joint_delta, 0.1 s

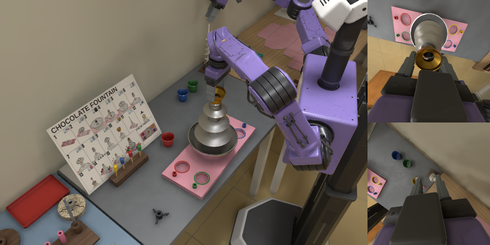R joints 134 64 50 62 -32 -95 -7, 589 -520 319, 36 20 -91, 48 -88 -1, 36. L joints 153 17 53 103 -6 -90 67, 406 38 335, 0 0 -100, -28 -96 0, 64. Torso joints 742. Base. Camera 208 963 1116, 23 -67 -71, -95 -33 0

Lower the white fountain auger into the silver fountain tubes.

R490506503499490515489500 L501501500500501499500490 B500500500
